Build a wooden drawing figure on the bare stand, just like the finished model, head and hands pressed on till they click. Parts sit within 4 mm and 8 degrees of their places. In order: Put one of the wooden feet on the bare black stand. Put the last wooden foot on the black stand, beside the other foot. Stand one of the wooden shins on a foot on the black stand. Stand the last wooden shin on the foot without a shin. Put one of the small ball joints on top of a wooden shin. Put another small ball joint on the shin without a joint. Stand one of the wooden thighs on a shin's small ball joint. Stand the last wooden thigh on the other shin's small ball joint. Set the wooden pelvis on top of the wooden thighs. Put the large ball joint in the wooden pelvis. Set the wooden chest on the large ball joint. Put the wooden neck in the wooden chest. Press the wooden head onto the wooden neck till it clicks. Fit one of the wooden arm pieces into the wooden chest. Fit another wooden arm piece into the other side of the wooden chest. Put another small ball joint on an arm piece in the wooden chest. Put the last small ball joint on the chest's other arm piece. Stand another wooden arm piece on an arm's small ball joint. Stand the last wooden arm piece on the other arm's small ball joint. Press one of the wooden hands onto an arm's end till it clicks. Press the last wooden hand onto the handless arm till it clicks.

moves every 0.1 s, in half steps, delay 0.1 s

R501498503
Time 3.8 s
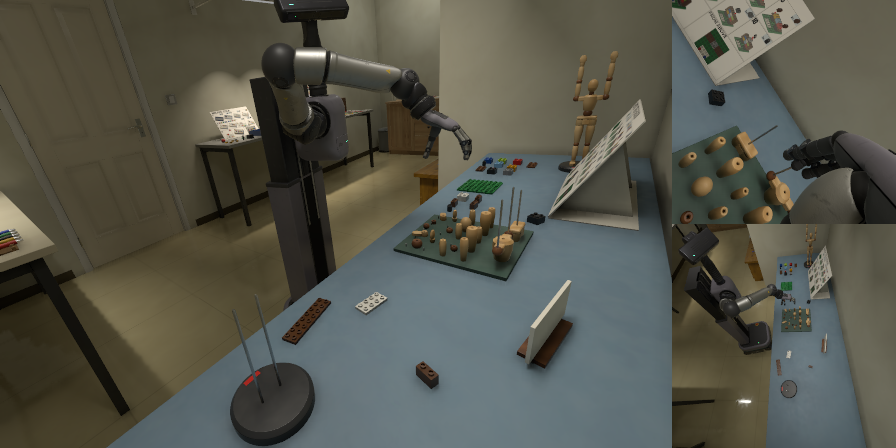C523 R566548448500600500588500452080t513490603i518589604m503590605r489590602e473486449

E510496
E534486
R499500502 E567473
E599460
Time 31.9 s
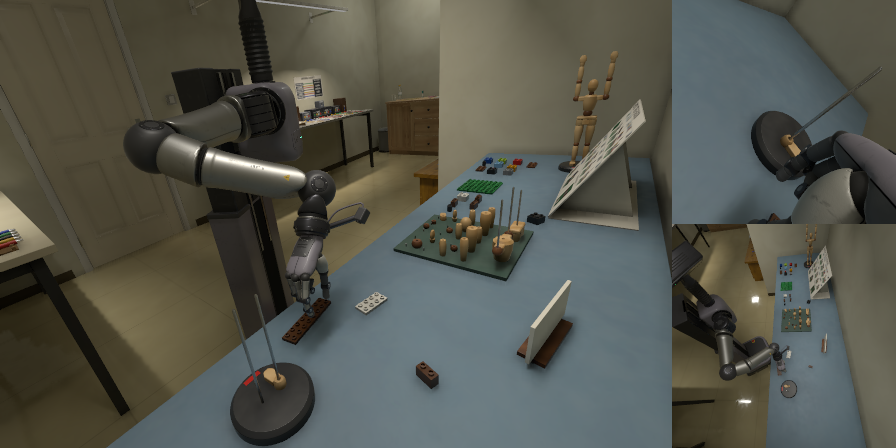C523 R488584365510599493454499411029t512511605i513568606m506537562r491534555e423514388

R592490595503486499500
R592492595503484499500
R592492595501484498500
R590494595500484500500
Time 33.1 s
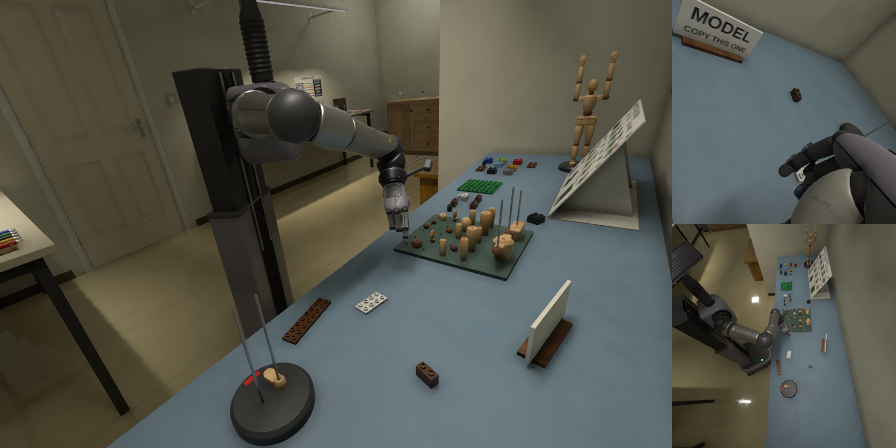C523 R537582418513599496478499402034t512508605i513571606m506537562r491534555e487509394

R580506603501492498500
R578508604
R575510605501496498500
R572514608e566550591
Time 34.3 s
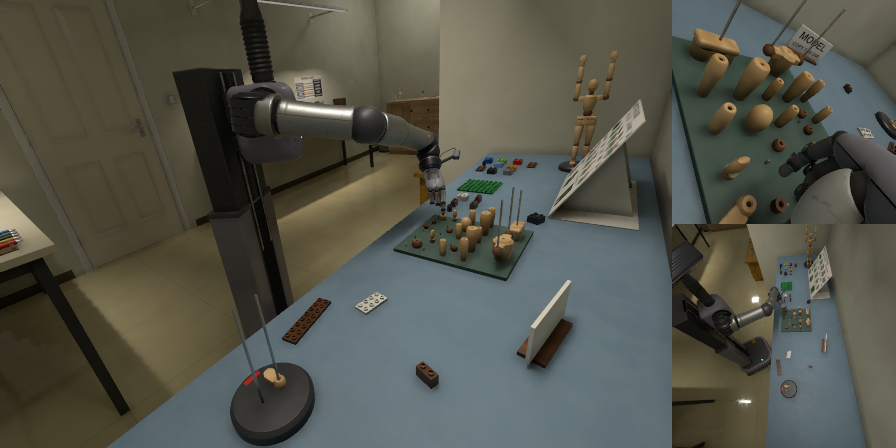C523 R572593470513599497482500402034t512508605i513571606m506537562r491534555e517524447

R507514514
hold
hold
hold
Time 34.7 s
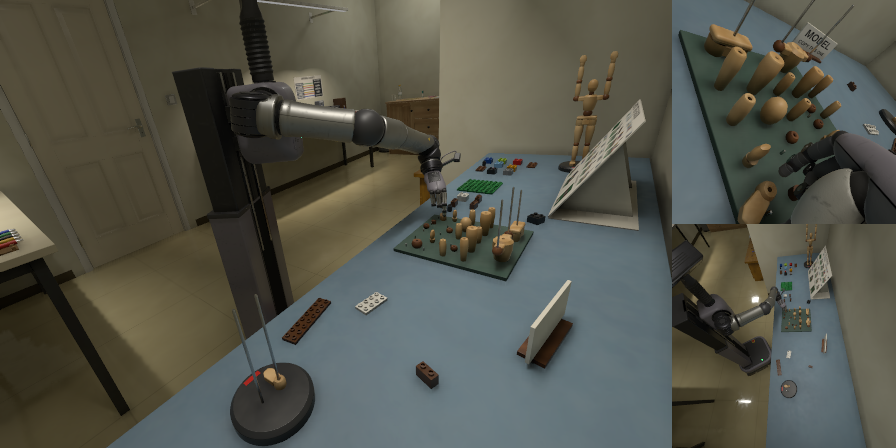C523 R573594471514599497482500402034t512508605i513571606m506537562r491534555e517526450

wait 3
R498498499
hold
hold
R497498501
hold
hold
R500504500500504500500
R500510500500508500500
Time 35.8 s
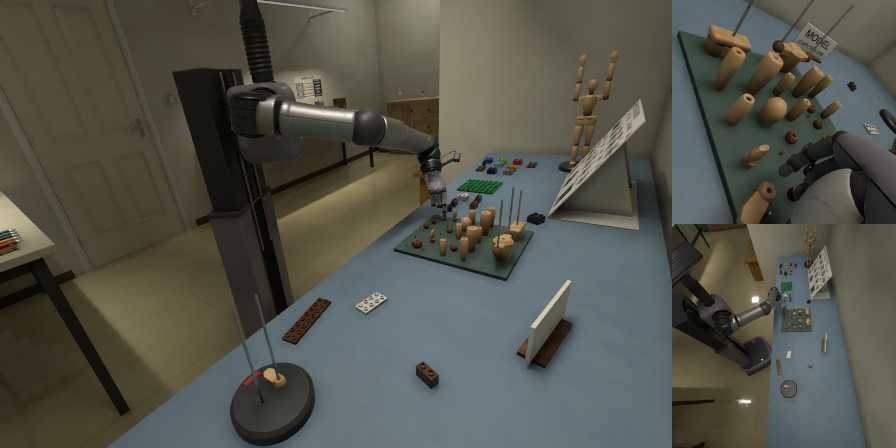C523 R573595471514599497481500402034t512508605i513571606m506537562r491534555e517526450

R498518499500510500500
R498522499500510500500
R497520501500508500500
R499514502
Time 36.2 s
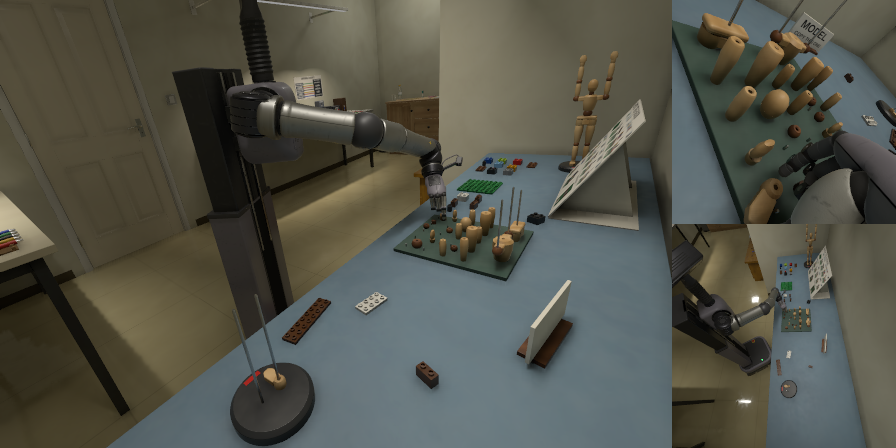C523 R573599471513599496475500403034t512508605i513571606m506537562r491534555e517528453

hold
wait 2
Rt500504500i500497500
Rt500505500i500496500
hold
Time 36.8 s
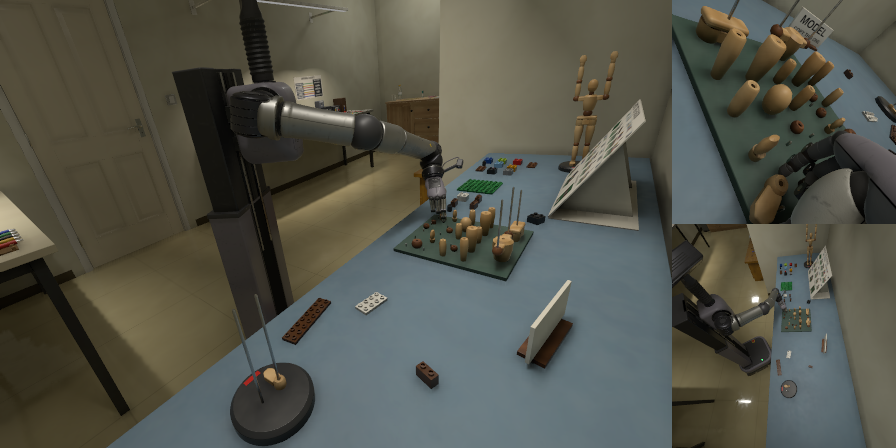C523 R573599471514599496474500403031t512510605i513570606m506537562r491534555e517529454

Rt500504500i500496500
Rt500504500i500495500
hold
Rt500499500i500499500
Rt500504499i500495499
Rt501509499i501491499m500500497r500500497
hold
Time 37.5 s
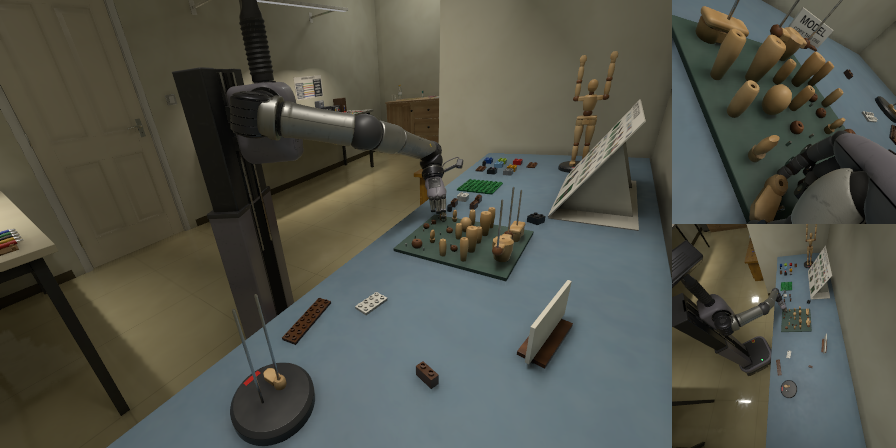C523 R573599471514599496474500403025t512513605i512566605m506537562r491534555e517529454

Rt501510499i501491499
Rm500500497r500500498
R500496500r500500498
R500490500m500500497r500500498
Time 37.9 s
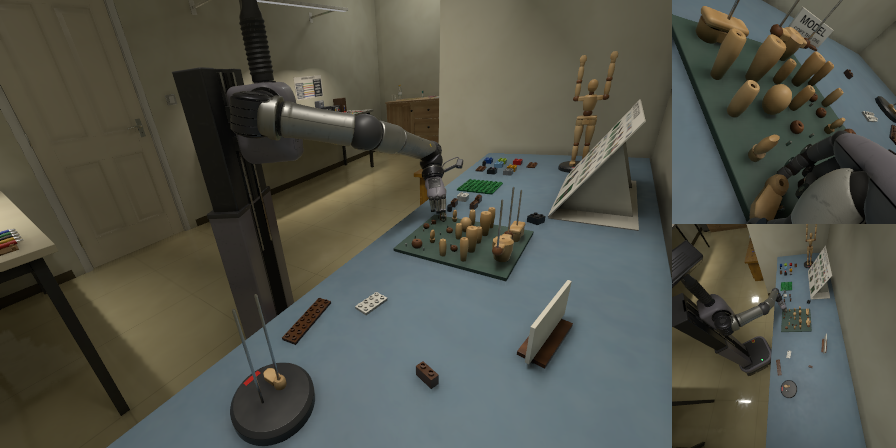C523 R573599471514599496475500403024t513514605i513566605m506537558r492534551e517529454

R498484499
R497478501m500500498r500500498
R497474501
R500476500m500500498r500501498
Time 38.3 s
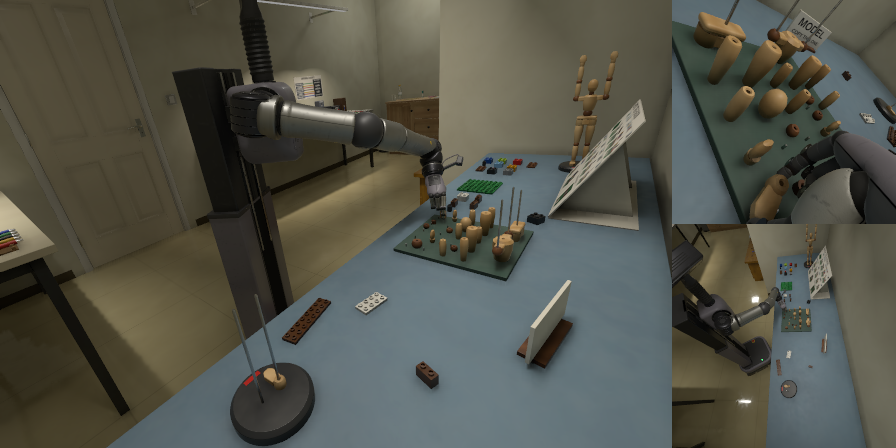C523 R573596471514599496475500403024t513514605i513566605m506537555r492534549e517527452

R500482500
hold
Rm500501498r500501499
hold
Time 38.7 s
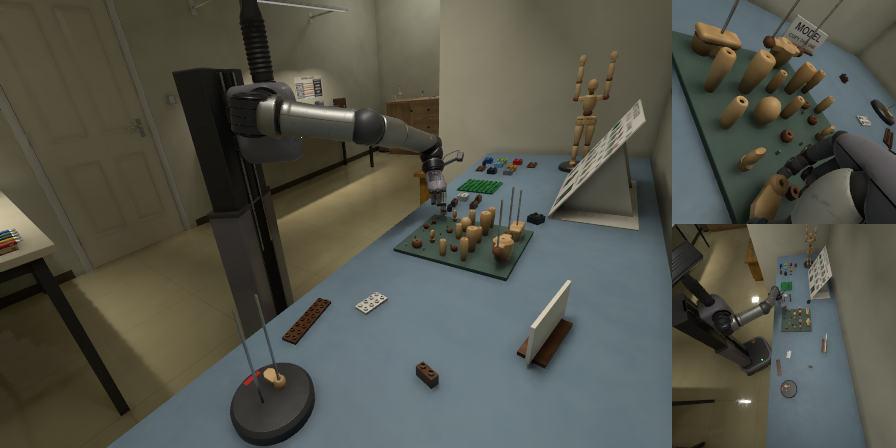C523 R573594471514599496474500403025t513514605i513566605m506538553r491535548e517526452

hold
R496494498
R494488493500496500500
R485480479500492500500
R474476463500486500500e496482427
